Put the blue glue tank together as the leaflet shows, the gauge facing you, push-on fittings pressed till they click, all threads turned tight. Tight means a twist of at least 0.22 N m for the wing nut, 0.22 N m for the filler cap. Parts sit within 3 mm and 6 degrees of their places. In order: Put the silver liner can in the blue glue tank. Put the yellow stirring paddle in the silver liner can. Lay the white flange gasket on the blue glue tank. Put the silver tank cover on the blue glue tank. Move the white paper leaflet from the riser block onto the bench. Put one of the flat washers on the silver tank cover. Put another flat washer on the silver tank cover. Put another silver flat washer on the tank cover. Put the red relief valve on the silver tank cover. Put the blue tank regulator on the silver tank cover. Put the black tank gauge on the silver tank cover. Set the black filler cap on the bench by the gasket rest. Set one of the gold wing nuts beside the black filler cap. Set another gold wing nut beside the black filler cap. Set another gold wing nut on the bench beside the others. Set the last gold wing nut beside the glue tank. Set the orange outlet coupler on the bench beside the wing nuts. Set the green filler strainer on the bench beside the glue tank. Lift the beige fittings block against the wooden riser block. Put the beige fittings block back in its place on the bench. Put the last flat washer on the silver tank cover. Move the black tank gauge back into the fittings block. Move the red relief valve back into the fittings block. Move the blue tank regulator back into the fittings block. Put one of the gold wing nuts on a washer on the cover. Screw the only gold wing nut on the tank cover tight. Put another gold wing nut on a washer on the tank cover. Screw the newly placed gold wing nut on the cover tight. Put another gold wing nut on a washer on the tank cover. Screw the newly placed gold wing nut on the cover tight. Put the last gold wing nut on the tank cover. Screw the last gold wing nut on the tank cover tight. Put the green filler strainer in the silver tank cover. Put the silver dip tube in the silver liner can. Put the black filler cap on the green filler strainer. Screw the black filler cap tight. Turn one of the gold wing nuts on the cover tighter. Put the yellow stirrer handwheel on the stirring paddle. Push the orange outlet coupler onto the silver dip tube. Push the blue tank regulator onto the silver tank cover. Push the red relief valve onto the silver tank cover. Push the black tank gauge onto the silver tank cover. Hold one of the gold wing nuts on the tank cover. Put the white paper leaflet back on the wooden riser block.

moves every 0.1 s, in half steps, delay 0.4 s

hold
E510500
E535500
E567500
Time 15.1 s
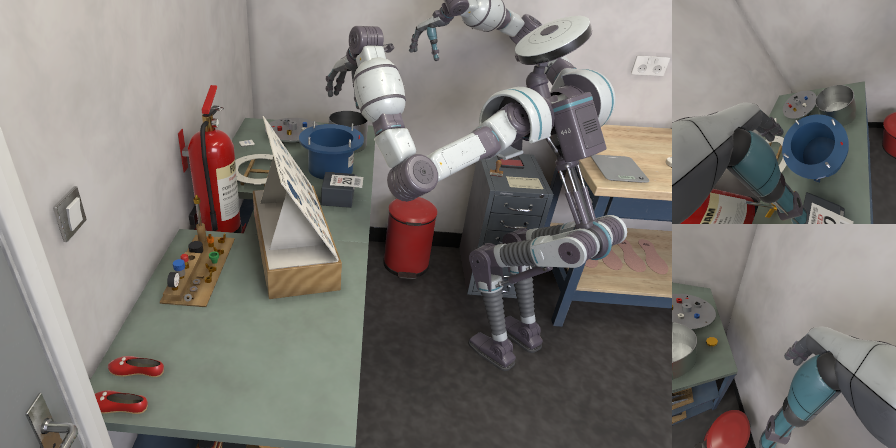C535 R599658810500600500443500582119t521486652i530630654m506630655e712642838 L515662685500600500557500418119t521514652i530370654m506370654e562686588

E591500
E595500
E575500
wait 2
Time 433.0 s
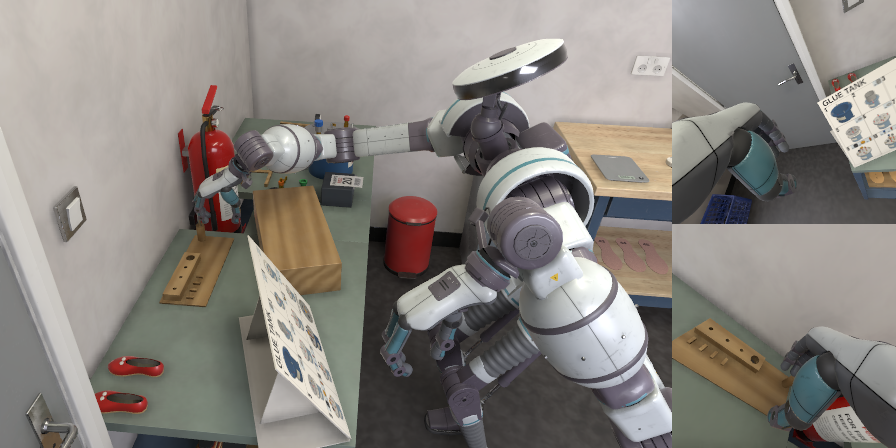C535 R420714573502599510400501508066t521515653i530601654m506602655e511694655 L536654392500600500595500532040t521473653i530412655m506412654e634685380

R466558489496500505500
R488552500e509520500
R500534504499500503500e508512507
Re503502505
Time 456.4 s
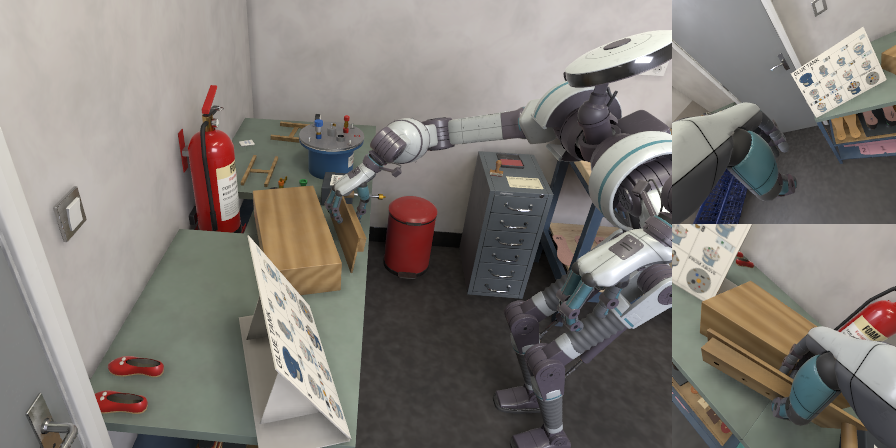C535 R517723595500600500402500479039t521528653i530588655m506588654e600699697 L611654417500600500595500532040t521473653i530412655m506412654e709685405

hold
hold
Rt500501501
hold
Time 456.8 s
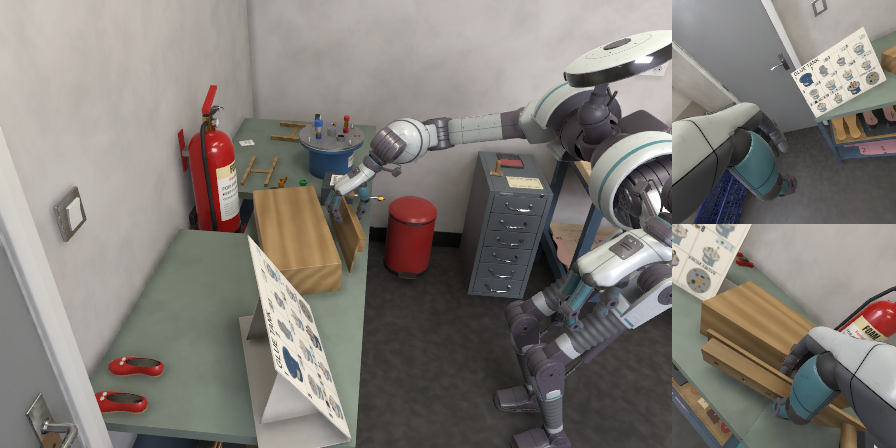C535 R517723595500600500402500479039t521528653i530588655m506588654e600699697 L611654417500600500595500532040t521473653i530412655m506412654e709685405

hold
hold
hold
Rt500502499
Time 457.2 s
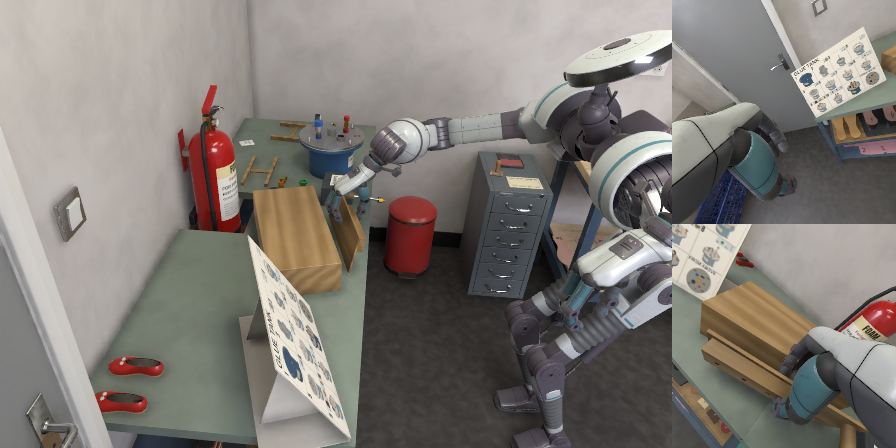C535 R517723595500600500402500479040t521528653i530588655m506588654e600699697 L611654417500600500595500532040t521473653i530412655m506412654e709685405

hold
hold
hold
hold
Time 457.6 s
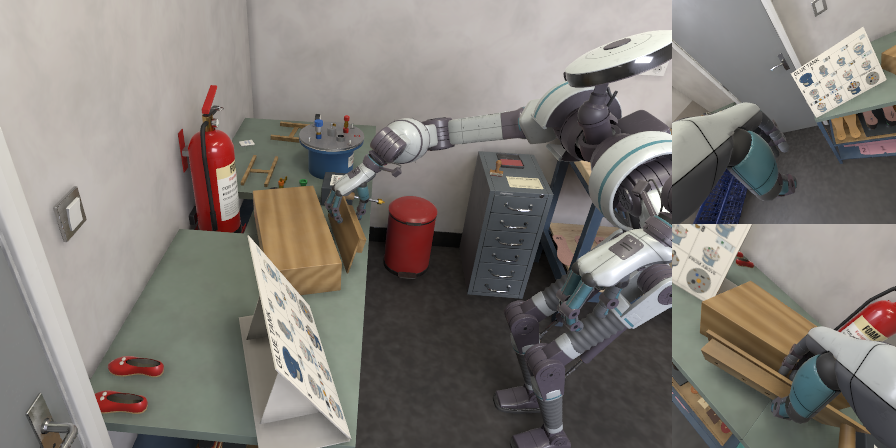C535 R517723595500600500402500479040t521528654i530588655m506588654e600699697 L611654417500600500595500532040t521473653i530412655m506412654e709685405

hold
hold
hold
hold
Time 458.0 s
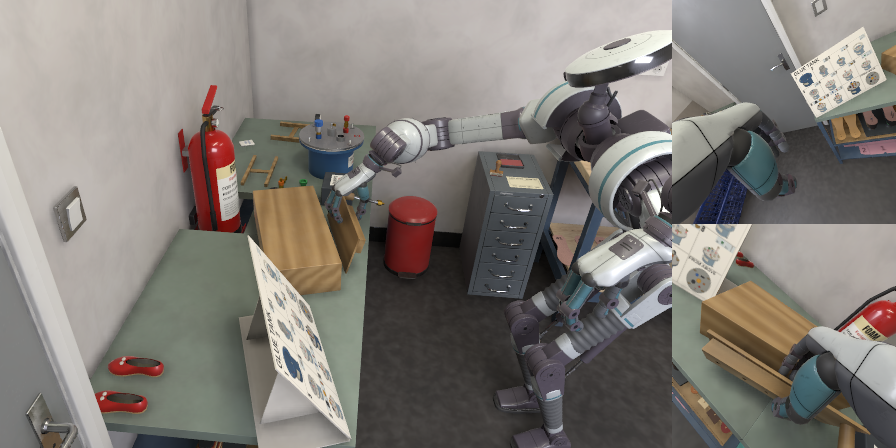C535 R517723595500600500402500479039t521528653i530588655m506588654e600699697 L611654417500600500595500532040t521473653i530412655m506412654e709685405

hold
R496500502t500501500i500497500m500497500
R494498501499500498500i500495500m500495500
hold
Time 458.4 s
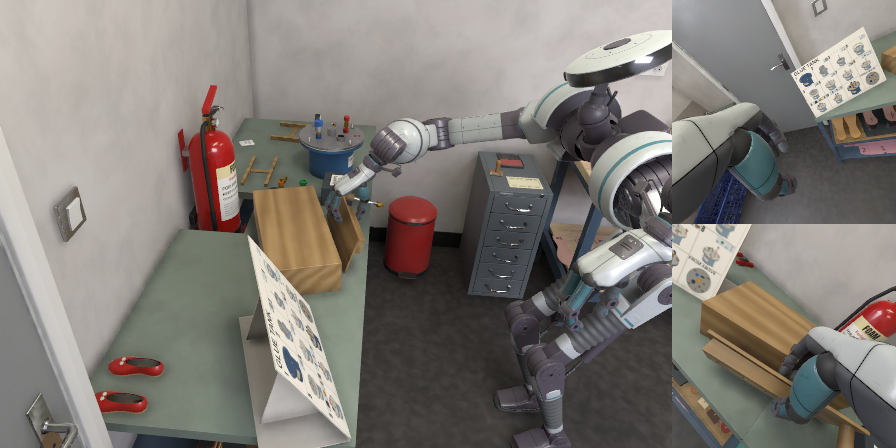C535 R517723595500600500402500479039t521528653i530588655m506588654e600699697 L611654417500600500595500532040t521473653i530412655m506412654e709685405

Rt500501500i500495500m500495500
Ri500495500m500495500
R500500500i500495500m500495500
Ri500495500m500495500
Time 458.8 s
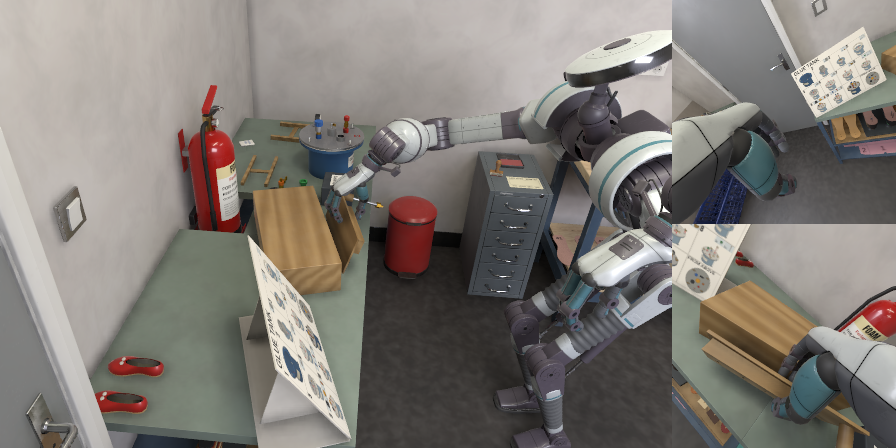C535 R516723595500600500402500479037t522528653i530585655m506586654e600699696 L611654417500600500595500532040t521473653i530412655m506412654e709685405

Ri500495500m500495500
Ri500498500m500495500
Ri500501500m500495500
Rt501514498i500493498m500498499
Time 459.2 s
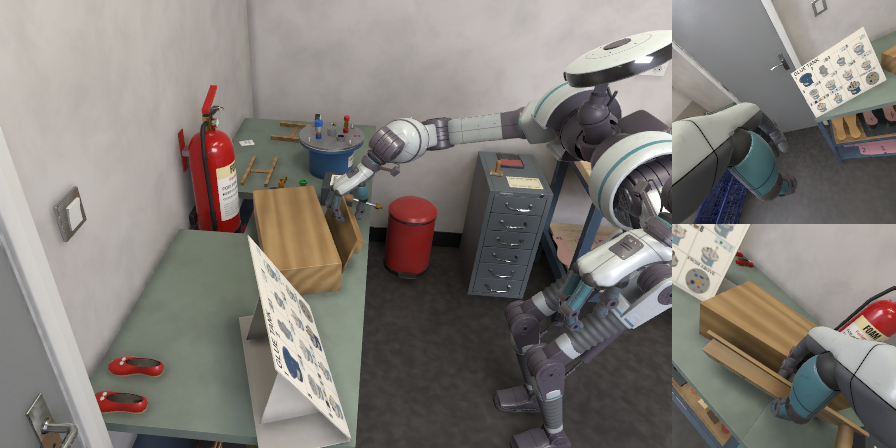C535 R516723595501600500402501479031t521528654i530578655m506579654e600699696 L611654417500600500595500532040t521473653i530412655m506412654e709685405

Rt502529492i500483494m501494496
Rt504543485i499475490m501489494
Rt504542485i499473489m501487494
Rt504541485m500485494
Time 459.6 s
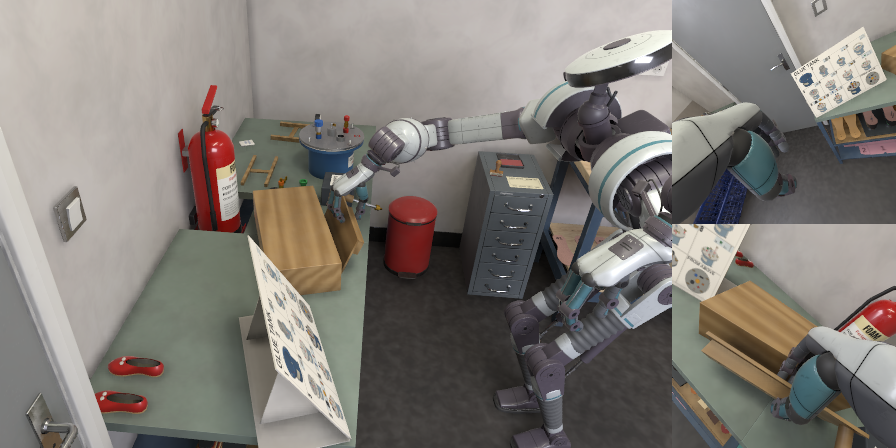C535 R516723595501600500402501479029t521526654i530577655m506575655e600699696 L611654417500600500595500532040t521473653i530412655m506412654e709685405

Ri500472489
hold
Ri499472488
hold
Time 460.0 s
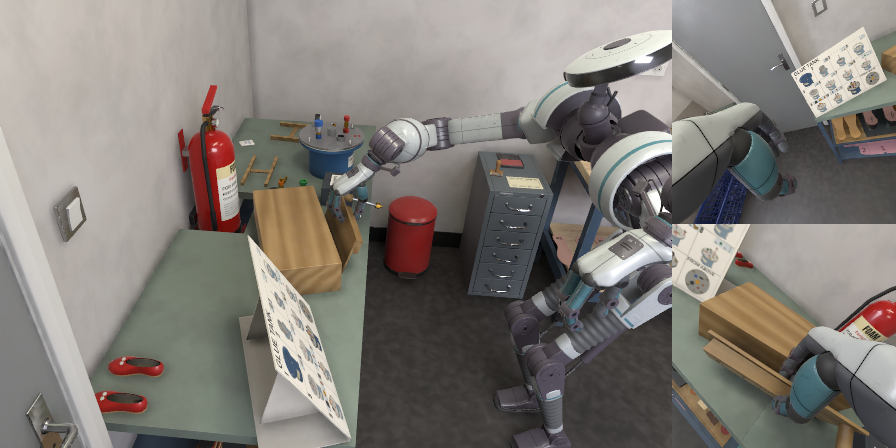C535 R516723595500600500402500479024t521531653i529576655m506576654e600699696 L611654417500600500595500532040t521473653i530412655m506412654e709685405

hold
hold
hold
hold
R496498502502500492500
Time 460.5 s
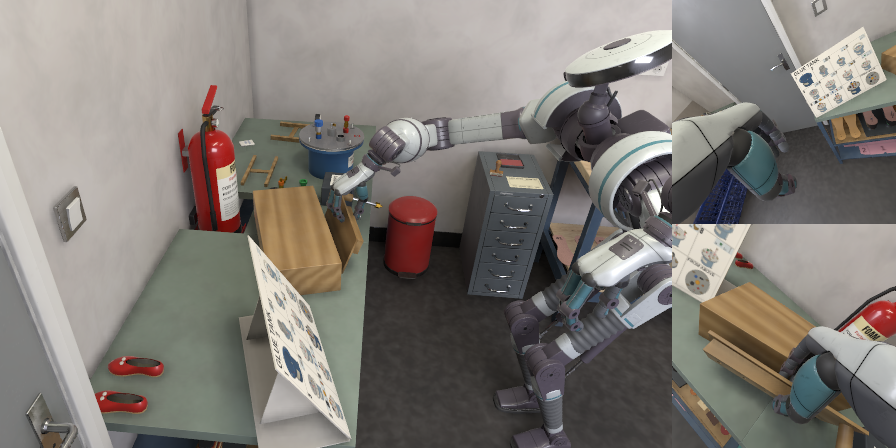C535 R516723595500600500402500479024t521531653i529576655m505576655e600699697 L611654417500600500595500532040t521473653i530412655m506412654e709685405

R491494500502498487500
R490494499502498483500e474480482
R492494498504500482500
R493496499504502482500
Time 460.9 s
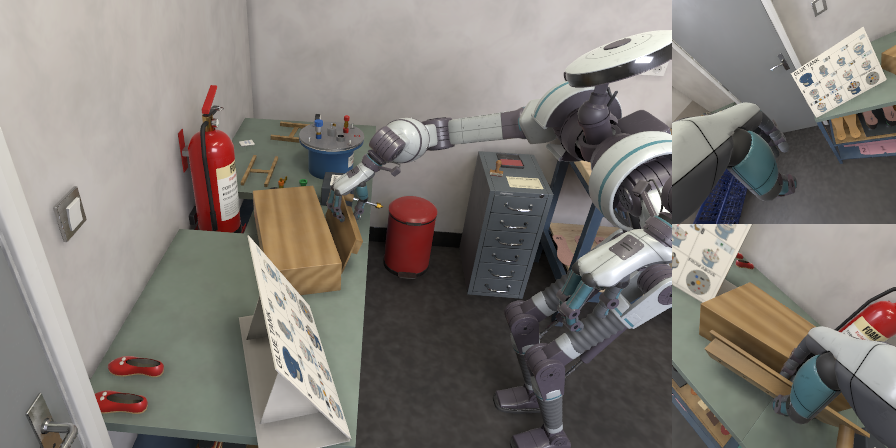C535 R516723595500600500402500479024t520531653i527576655m504575655e600699697 L611654417500600500595500532040t521473653i530412655m506412654e709685405

R495496498505500484500
R495496498505500484500
R495496498505500484500
R497496499502500487500
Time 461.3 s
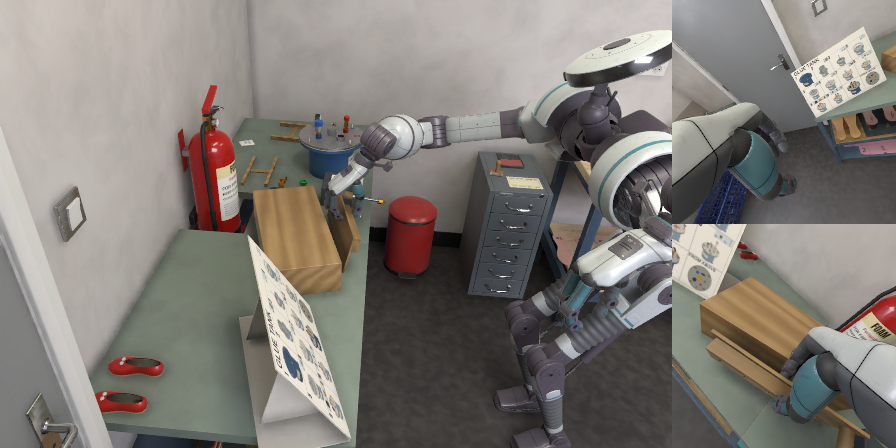C535 R515722595511599501403511478024t520532653i527576655m504575655e596696694 L611654417500600500595500532040t521473653i530412655m506412654e709685405

hold
Rt504540486i503471488
R500498500
hold
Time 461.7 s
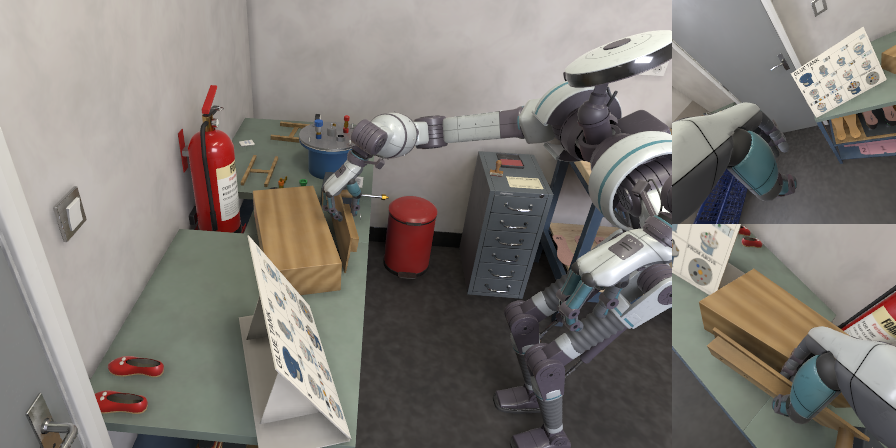C535 R514721595521598504405521479024t521532653i526576655m504575654e592695690 L611654417500600500595500532040t521473653i530412655m506412654e709685405

Rt500542485i488477490
hold
Rt503542484i489477489
hold
